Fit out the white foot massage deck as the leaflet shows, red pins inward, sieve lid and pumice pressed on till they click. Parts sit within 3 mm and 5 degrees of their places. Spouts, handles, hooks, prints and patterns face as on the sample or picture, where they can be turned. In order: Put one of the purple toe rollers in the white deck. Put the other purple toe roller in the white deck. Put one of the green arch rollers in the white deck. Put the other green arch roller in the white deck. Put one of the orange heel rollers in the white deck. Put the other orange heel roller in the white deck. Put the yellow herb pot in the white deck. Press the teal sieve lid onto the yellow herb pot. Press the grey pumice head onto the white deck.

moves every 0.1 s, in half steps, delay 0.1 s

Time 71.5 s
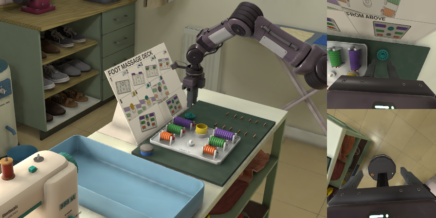C526 R688696679500600500600500509110e743575653 L536709682500600499548500588032e571602623

L502506499
hold
hold
hold
hold
L502498496
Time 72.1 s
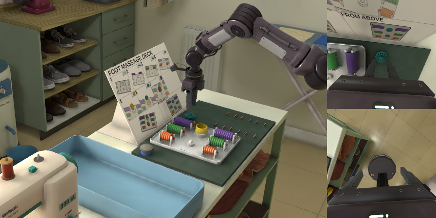C526 R688696679500600500600500509110e743575653 L536711683500600500548500588032e570603623

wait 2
L502512496
L502528496
L500536497
L500536497500500500476
L502524496
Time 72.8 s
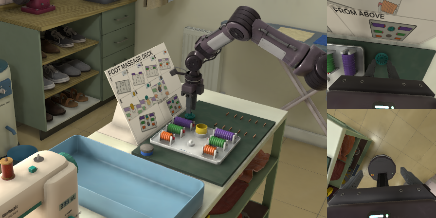C526 R688696678500600500600500509110e743575653 L536718682500600500548500588032e569607625

L503510498
hold
L502500496
hold
hold
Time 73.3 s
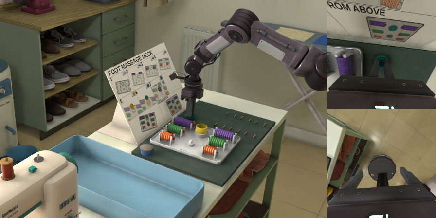C526 R688696678500600500600500509110e743575653 L536720682500600500548500588014e569608626

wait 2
L502490496
L502476496
L504454492
L507436483500498500500
L511434463500494500500
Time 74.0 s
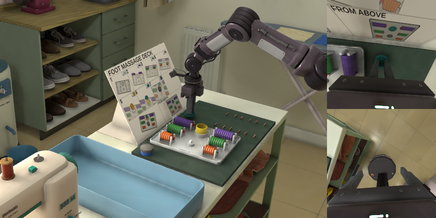C526 R688696679500600500600500509110e743575653 L536714681500600500548500588014e570603621

L516446442500492500500
L521468419500490500500
L522486403500488500500
L524494399500488500500e505482421
L527498403497490500500
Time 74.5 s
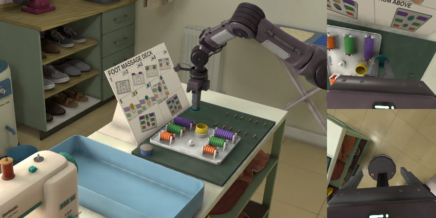C526 R688696678500600500600500509110e743575653 L540704661500600501540499592014e569596597

L524500417497490500500
L521504436500490500500
L511508460500492500500
L505508479
L501506492
